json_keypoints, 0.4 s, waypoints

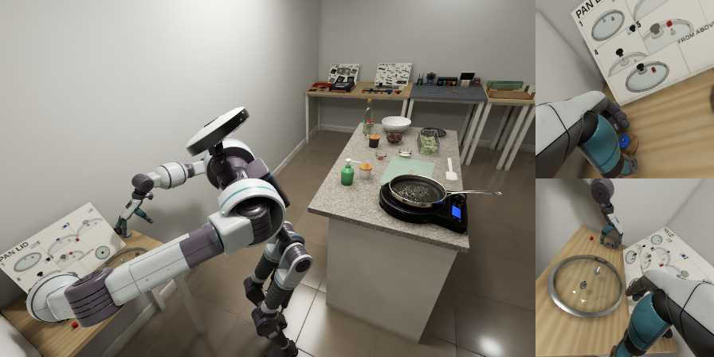R 598 -354 957, -1 0 -100, 94 35 -1, 119, tips 21 -14 152, 30 130 154, 6 130 154. L 916 -22 860, 0 0 -100, -85 53 0, 55, tips 22 -20 153, 34 -95 155, 9 -96 154. Base. Camera 161 872 1861, -21 -82 -54, -95 31 -10
{"right": {"points": [599.3, -353.4, 1076.6, 533.5, -378.4, 957.1, 663.5, -329.4, 956.1], "thumb": [21.3, -13.7, 151.9], "index": [29.9, 129.6, 153.6], "middle": [5.7, 130.3, 154.5]}, "left": {"points": [916.2, -22.0, 980.0, 884.4, -2.1, 860.0, 947.8, -42.0, 860.0], "thumb": [21.7, -20.1, 153.2], "index": [34.0, -95.0, 154.5], "middle": [8.8, -95.9, 154.3]}, "base": [0.0, 0.0, 0.000]}

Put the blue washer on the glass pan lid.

{"right": {"points": [600.1, -353.4, 1076.5, 534.2, -378.4, 957.1, 664.2, -329.4, 956.0], "thumb": [21.2, -13.5, 151.9], "index": [30.0, 129.5, 153.6], "middle": [5.7, 130.2, 154.5]}, "left": {"points": [916.4, -21.8, 982.1, 893.9, -7.3, 862.1, 939.2, -36.0, 862.1], "thumb": [21.5, -31.7, 153.2], "index": [34.1, -83.1, 154.6], "middle": [8.7, -84.3, 154.3]}, "base": [0.1, 0.0, 0.000]}
